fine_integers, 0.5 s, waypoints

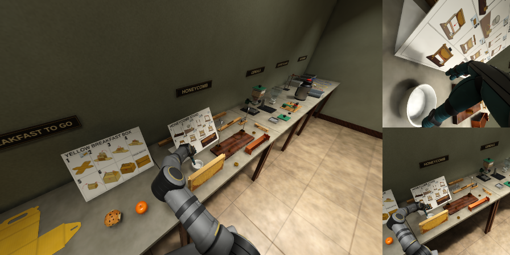R 620 -96 90, -12 -32 -94, 94 -35 0, 81, tips 13 -10 103, 20 89 104, 5 90 105. Base. Head -19 35. Camera 23 131 798, 77 -26 -58, -32 -95 0
61953,-9645,8962,23973,16567,-4133,8060,1266,-1035,10330,1991,8890,10432,533,8960,10529,0,0,0,-3276,6193

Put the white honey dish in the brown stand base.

61358,-11570,3753,23912,16526,-4230,8060,1258,-1031,10331,1991,8790,10432,538,8961,10529,0,0,0,-3276,6193
